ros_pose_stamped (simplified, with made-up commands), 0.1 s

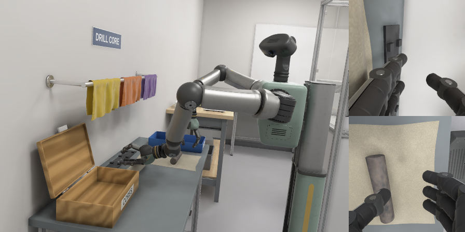R 475 -173 96, 0 0 -100, -100 -2 0, 44, tips 0 -32 145, 23 30 147, 0 30 147, -23 30 146. L 717 151 68, 94 1 -34, 34 0 94, 35, tips 0 36 142, 23 -9 155, 0 -17 157, -23 -9 155. Base. Camera 209 1459 534, 21 -96 -17, -97 -23 7
right_pose: {position: {x: 0.4753, y: -0.1734, z: 0.0963}, orientation: {x: -0.715, y: 0.699, z: -0.001, w: 0.001}}
right_gripper: {position: 0.0438}
right_thumb: {thumb_x: 0.0000, thumb_y: -0.0317, thumb_z: 0.1447}
right_index: {index_x: 0.0230, index_y: 0.0299, index_z: 0.1465}
right_middle: {middle_x: 0.0000, middle_y: 0.0298, middle_z: 0.1465}
right_ring: {ring_x: -0.0230, ring_y: 0.0297, ring_z: 0.1464}
left_pose: {position: {x: 0.7173, y: 0.1507, z: 0.0676}, orientation: {x: 0.574, y: 0.582, z: 0.410, w: 0.404}}
left_gripper: {position: 0.0351}
left_thumb: {thumb_x: 0.0000, thumb_y: 0.0360, thumb_z: 0.1424}
left_index: {index_x: 0.0230, index_y: -0.0089, index_z: 0.1555}
left_middle: {middle_x: 0.0000, middle_y: -0.0168, middle_z: 0.1568}
left_ring: {ring_x: -0.0230, ring_y: -0.0091, ring_z: 0.1554}
base: {forward: 0.0000, left: 0.0000, turn_left: 0.000}

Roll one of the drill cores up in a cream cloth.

right_pose: {position: {x: 0.4753, y: -0.1735, z: 0.0961}, orientation: {x: -0.715, y: 0.699, z: -0.002, w: 0.000}}
right_gripper: {position: 0.0441}
right_thumb: {thumb_x: 0.0000, thumb_y: -0.0318, thumb_z: 0.1446}
right_index: {index_x: 0.0230, index_y: 0.0300, index_z: 0.1465}
right_middle: {middle_x: 0.0000, middle_y: 0.0303, middle_z: 0.1464}
right_ring: {ring_x: -0.0230, ring_y: 0.0298, ring_z: 0.1463}
left_pose: {position: {x: 0.7174, y: 0.1505, z: 0.0627}, orientation: {x: 0.574, y: 0.582, z: 0.411, w: 0.404}}
left_gripper: {position: 0.0355}
left_thumb: {thumb_x: 0.0000, thumb_y: 0.0364, thumb_z: 0.1425}
left_index: {index_x: 0.0230, index_y: -0.0101, index_z: 0.1550}
left_middle: {middle_x: 0.0000, middle_y: -0.0165, middle_z: 0.1568}
